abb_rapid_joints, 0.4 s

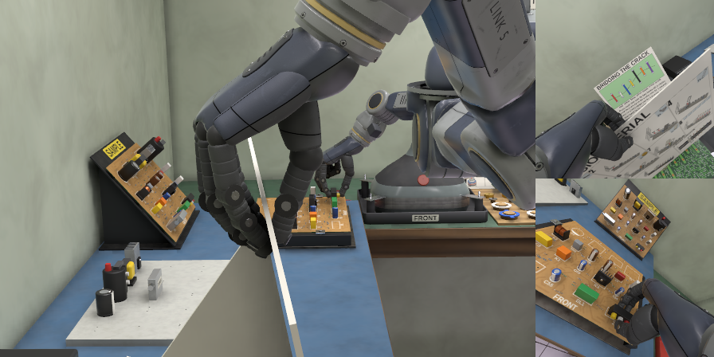R joints 89 80 -93 54 117 -58 -60, 435 -619 62, 4 0 -100, 97 23 4, 15, tips 15 30 124, 25 60 125, 7 61 125, -10 42 56, -22 42 51. L joints 104 102 -39 34 85 -110 -46, 170 715 377, -3 -10 -99, -97 -24 5, 0, tips 15 -39 124, 21 -52 125, 4 -50 124, -12 -48 122, -28 -50 109. Torso joints 534. Base. Camera 7 1209 531, 30 -93 -22, -95 -30 -3
T_ROB_R: MoveAbsJ [89.4,80.3,-93.0,53.8,117.3,-57.7,-60.4], vmax, fine, tool0;
T_ROB_R: g_MoveTo 15.3;
T_ROB_R: Set_thumb [15.2,30.3,124.1];
T_ROB_R: Set_index [24.6,60.2,125.4];
T_ROB_R: Set_middle [6.9,61.0,124.6];
T_ROB_R: Set_ring [-10.5,42.4,56.1];
T_ROB_R: Set_little [-22.1,42.1,50.8];
T_ROB_L: MoveAbsJ [103.6,101.8,-39.3,33.6,84.6,-110.0,-45.6], vmax, fine, tool0;
T_ROB_L: g_MoveTo 0.0;
T_ROB_L: Set_thumb [15.4,-39.2,123.6];
T_ROB_L: Set_index [21.2,-51.5,124.5];
T_ROB_L: Set_middle [4.3,-50.2,123.6];
T_ROB_L: Set_ring [-12.1,-48.2,121.8];
T_ROB_L: Set_little [-27.9,-49.7,109.4];
Set_torso [534.3];
Set_base [0.0,0.0,0.0];

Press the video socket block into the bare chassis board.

T_ROB_R: MoveAbsJ [89.2,79.7,-93.2,53.4,116.9,-57.3,-60.1], vmax, fine, tool0;
T_ROB_R: g_MoveTo 0.3;
T_ROB_R: Set_thumb [18.4,53.4,116.0];
T_ROB_R: Set_index [21.8,47.8,120.5];
T_ROB_R: Set_middle [5.5,51.1,120.5];
T_ROB_R: Set_ring [-10.7,42.6,56.0];
T_ROB_R: Set_little [-21.5,41.6,51.0];
T_ROB_L: MoveAbsJ [103.6,101.9,-39.2,33.6,84.7,-110.0,-45.6], vmax, fine, tool0;
T_ROB_L: Set_thumb [18.3,-73.1,105.6];
T_ROB_L: Set_index [18.9,-28.1,111.1];
T_ROB_L: Set_middle [4.8,-42.0,119.6];
T_ROB_L: Set_ring [-11.6,-44.4,120.0];
T_ROB_L: Set_little [-27.8,-49.7,109.4];
Set_base [-0.1,-0.2,0.0];
